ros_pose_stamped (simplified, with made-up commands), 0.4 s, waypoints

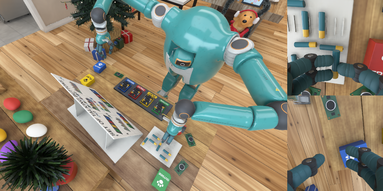R 390 -381 132, 0 1 -100, 100 -1 0, 32, tips 0 -25 145, 12 24 147, -12 25 147. L 493 238 49, 12 3 -99, -98 -14 -12, 5, tips 0 12 130, 12 -10 131, -12 -10 131. Base. Camera 757 289 711, -43 -39 -82, -70 71 4
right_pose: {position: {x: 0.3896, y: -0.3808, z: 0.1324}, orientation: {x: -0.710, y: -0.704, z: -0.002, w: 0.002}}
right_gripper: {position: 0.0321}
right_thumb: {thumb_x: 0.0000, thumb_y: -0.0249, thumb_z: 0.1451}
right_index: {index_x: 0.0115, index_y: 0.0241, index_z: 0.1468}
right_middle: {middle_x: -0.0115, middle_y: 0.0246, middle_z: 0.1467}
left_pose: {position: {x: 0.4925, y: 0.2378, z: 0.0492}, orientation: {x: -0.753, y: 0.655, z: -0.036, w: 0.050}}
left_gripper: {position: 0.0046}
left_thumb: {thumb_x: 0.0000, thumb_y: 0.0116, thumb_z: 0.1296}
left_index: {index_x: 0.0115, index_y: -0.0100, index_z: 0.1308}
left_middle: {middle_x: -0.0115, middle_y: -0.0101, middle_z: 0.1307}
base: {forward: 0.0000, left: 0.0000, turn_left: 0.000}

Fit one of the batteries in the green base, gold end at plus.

right_pose: {position: {x: 0.3896, y: -0.3811, z: 0.1321}, orientation: {x: -0.710, y: -0.704, z: -0.002, w: 0.002}}
right_gripper: {position: 0.0323}
right_thumb: {thumb_x: 0.0000, thumb_y: -0.0252, thumb_z: 0.1452}
right_index: {index_x: 0.0115, index_y: 0.0242, index_z: 0.1469}
right_middle: {middle_x: -0.0115, middle_y: 0.0244, middle_z: 0.1467}
left_pose: {position: {x: 0.4049, y: 0.1100, z: 0.0775}, orientation: {x: -0.753, y: 0.652, z: -0.028, w: 0.081}}
left_gripper: {position: 0.0000}
left_thumb: {thumb_x: 0.0000, thumb_y: 0.0071, thumb_z: 0.1269}
left_index: {index_x: 0.0115, index_y: -0.0057, index_z: 0.1287}
left_middle: {middle_x: -0.0115, middle_y: -0.0052, middle_z: 0.1285}
base: {forward: 0.0001, left: -0.0001, turn_left: 0.000}
